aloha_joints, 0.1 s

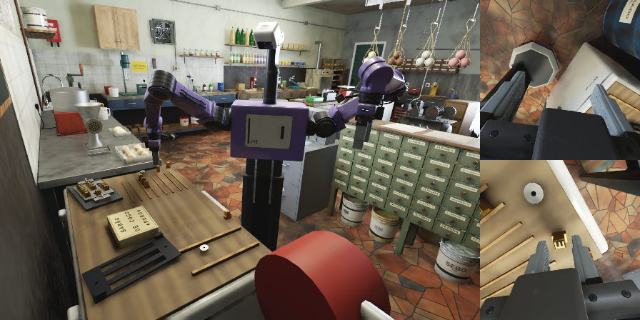R joints 131 30 -91 129 89 -62 -64, 20 -565 71, 0 0 -100, -96 -29 0, 34. L joints 170 56 36 111 -10 -118 138, 400 290 338, 1 0 -100, 87 -50 1, 94. Torso joints 754. Base. Camera 1220 -46 562, -93 -6 -36, -8 100 3
[2.970, 0.971, 0.626, 1.946, -0.174, -2.063, 2.406, 1.00, 2.285, 0.520, -1.580, 2.252, 1.558, -1.079, -1.109, 0.36, 0.754, 0.000, 0.000, 0.000]

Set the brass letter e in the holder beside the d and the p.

[2.970, 0.971, 0.626, 1.946, -0.174, -2.063, 2.406, 1.00, 2.285, 0.546, -1.539, 2.254, 1.583, -1.033, -1.153, 0.30, 0.754, 0.000, 0.000, 0.000]
